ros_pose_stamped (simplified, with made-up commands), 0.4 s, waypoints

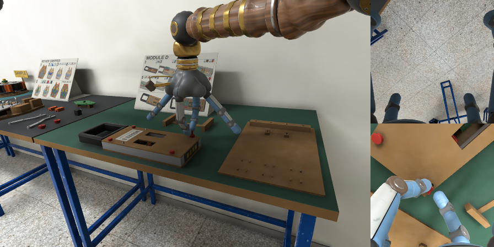R 526 -211 61, 2 3 -100, 100 -2 2, 13, tips 0 -16 179, 146 0 157, 0 16 179, -146 0 158. L 249 868 216, 0 0 -100, 0 -100 0, 195, tips 0 110 179, 110 0 179, 0 -110 179, -110 0 179. Base. Camera -25 -467 306, 84 41 -35, 42 -91 -6
right_pose: {position: {x: 0.5258, y: -0.2112, z: 0.0606}, orientation: {x: -0.715, y: -0.698, z: -0.017, w: 0.004}}
right_gripper: {position: 0.0126}
right_thumb: {thumb_x: 0.0000, thumb_y: -0.0158, thumb_z: 0.1789}
right_index: {index_x: 0.1462, index_y: 0.0000, index_z: 0.1574}
right_middle: {middle_x: 0.0000, middle_y: 0.0163, middle_z: 0.1794}
right_ring: {ring_x: -0.1457, ring_y: 0.0000, ring_z: 0.1578}
left_pose: {position: {x: 0.2495, y: 0.8681, z: 0.2158}, orientation: {x: 1.000, y: 0.000, z: -0.001, w: 0.000}}
left_gripper: {position: 0.1954}
left_thumb: {thumb_x: 0.0000, thumb_y: 0.1098, thumb_z: 0.1788}
left_index: {index_x: 0.1098, index_y: 0.0000, index_z: 0.1788}
left_middle: {middle_x: 0.0000, middle_y: -0.1098, middle_z: 0.1788}
left_ring: {ring_x: -0.1099, ring_y: 0.0000, ring_z: 0.1788}
base: {forward: 0.0000, left: 0.0000, turn_left: 0.000}

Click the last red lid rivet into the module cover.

right_pose: {position: {x: 0.5259, y: -0.2110, z: 0.0585}, orientation: {x: -0.716, y: -0.698, z: 0.000, w: 0.001}}
right_gripper: {position: 0.0000}
right_thumb: {thumb_x: 0.0000, thumb_y: -0.0077, thumb_z: 0.1790}
right_index: {index_x: 0.1455, index_y: 0.0000, index_z: 0.1573}
right_middle: {middle_x: 0.0000, middle_y: 0.0074, middle_z: 0.1791}
right_ring: {ring_x: -0.1463, ring_y: 0.0000, ring_z: 0.1578}
left_pose: {position: {x: 0.2491, y: 0.8680, z: 0.2159}, orientation: {x: 1.000, y: 0.000, z: -0.001, w: 0.000}}
